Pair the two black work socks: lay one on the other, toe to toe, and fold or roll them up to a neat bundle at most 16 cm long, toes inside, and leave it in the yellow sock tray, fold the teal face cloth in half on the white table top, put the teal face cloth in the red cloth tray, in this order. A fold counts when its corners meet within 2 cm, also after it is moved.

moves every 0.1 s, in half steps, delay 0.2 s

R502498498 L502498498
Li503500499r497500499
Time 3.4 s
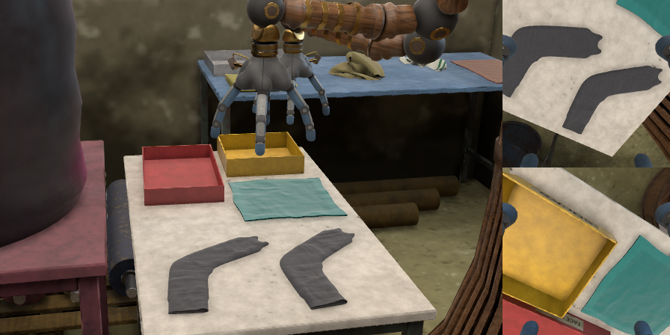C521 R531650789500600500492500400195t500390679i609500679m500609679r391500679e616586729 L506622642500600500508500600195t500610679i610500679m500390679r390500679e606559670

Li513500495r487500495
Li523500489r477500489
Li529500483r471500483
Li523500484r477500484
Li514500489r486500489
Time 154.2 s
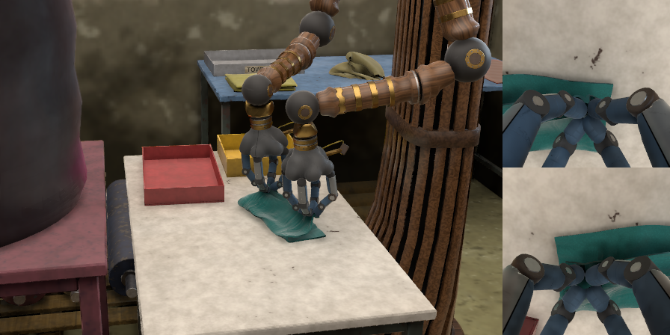C521 R513684711513599505466510407011t500483675i514498673m499513673r487500672e551589798 L540684670512599506593490466008t500515674i513501674m498487673r492499670e631585676

hold
Ri470502478
R496500508 L506500496498500500500
R496504506500500504500 L508504496496500504500
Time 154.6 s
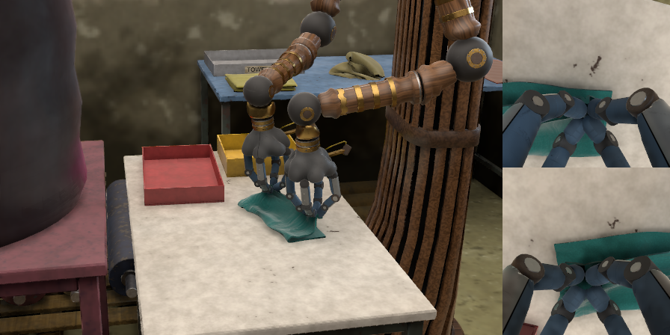C521 R514684712514599506466510406011t500483675i514498673m499513673r487500672e551589798 L540684670514599507593490465008t500515674i513501674m498487673r492499670e630585676

R494510506498500506500 L508510494496500506500
R492522506497500510500 L506520494493500512500
R490530505495500512500 L506530494489500517500
R490532505495498514500t500521485 L508532494489500519500
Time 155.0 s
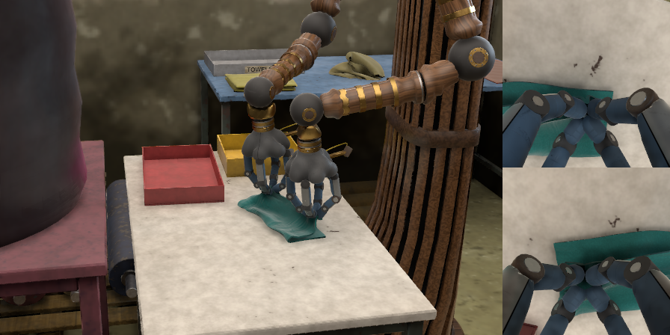C521 R513686712512599504466508406011t500483675i514499673m499514673r487500672e552589798 L540686670510599505594493466008t500515674i513501674m498487673r492499670e633584676

R492530506495498514500m501470477 L508530494489500519500e532484494
R494522506497500512500 L508522492489500517500
R494514506498502508500 L506516492491500514500t500480486
R494510508
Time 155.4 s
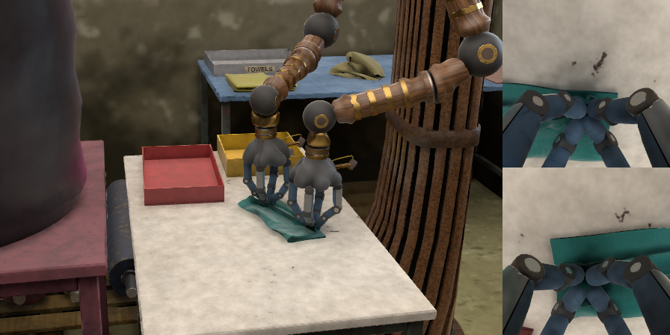C521 R512693711503600500467501406011t500483675i514499673m499514673r487500672e554590800 L540693670495600498594504466008t500514674i513501674m498487674r492499670e639581676

R493508510500500504500t500520487i472501480m501472480r527500481 L506506492496500504500i469499476m502531476
R495506510t500517489i475501483m501475483r524500484 L507506490t500486491i477499485m502523485r516501489
R497506512t500516490i477501485m501477485r522500486 L507504486t500501500i497499498m502504498r497501502
R497508514t500511493i484501490m501484490r515500491 L505506484t500510505i511499505m502489505r483501508
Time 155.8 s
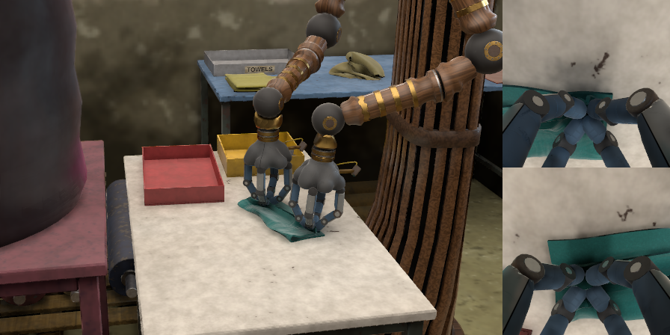C521 R512694711501600498467499406011t500483675i514499673m499514673r487500672e556591800 L540693670489599496594509467008t500514674i513501674m498487674r492499670e642580676

R497506518t500499500i500501500m501500500r499500501 L505506484t500512505i513500505m502488505r481502509
R499506518t500489503i513501505m501514505r486500506 L503504486t500515504i516503505m501483504r475502508
R501506516t500490503i513501505m500514505r485500506 L503504488t500511503i510503503m501487504r481502506
R503506514t500484504i518500505m500520506r479500506 L501504490t500513501i514504502m499482503r481501503
